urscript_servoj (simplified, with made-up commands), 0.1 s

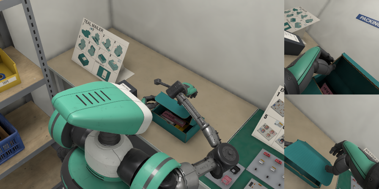R joints 81 24 -67 105 36 -90 63, 547 9 239, 17 2 -99, 98 9 17, 44, tips 15 17 124, 21 76 126, 4 77 125, -12 77 121, -27 79 110. L joints -1 13 -19 109 -80 -32 162, 558 159 128, 90 -43 -6, -43 -86 -26, 0, tips 17 -41 124, 21 -57 127, 3 -53 125, -12 -56 120, -28 -49 110. Torso joints 255. Base. Camera -379 -485 1269, 56 45 -70, 63 -77 0
right: servoj([1.4074, 0.4155, -1.1623, 1.8357, 0.6350, -1.5789, 1.1007])
right: rq_move(137)
right: set_thumb([0.015, 0.017, 0.124])
right: set_index([0.021, 0.076, 0.126])
right: set_middle([0.004, 0.077, 0.125])
right: set_ring([-0.012, 0.077, 0.121])
right: set_little([-0.027, 0.079, 0.110])
left: servoj([-0.0220, 0.2192, -0.3322, 1.9035, -1.4042, -0.5583, 2.8248])
left: rq_move(255)
left: set_thumb([0.017, -0.041, 0.124])
left: set_index([0.021, -0.057, 0.127])
left: set_middle([0.003, -0.053, 0.125])
left: set_ring([-0.012, -0.056, 0.120])
left: set_little([-0.028, -0.049, 0.110])
set_torso([0.255])
set_base([0.000, 0.000, 0.0000])

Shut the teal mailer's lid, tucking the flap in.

right: servoj([1.4046, 0.4175, -1.1629, 1.8359, 0.6324, -1.5750, 1.1015])
right: rq_move(136)
right: set_index([0.021, 0.077, 0.125])
right: set_little([-0.028, 0.079, 0.110])
left: servoj([-0.0212, 0.2248, -0.3313, 1.8987, -1.3960, -0.5489, 2.8225])
left: set_thumb([0.012, -0.061, 0.115])
left: set_index([0.020, -0.039, 0.120])
left: set_middle([0.004, -0.049, 0.123])
set_base([0.000, 0.000, -0.0002])
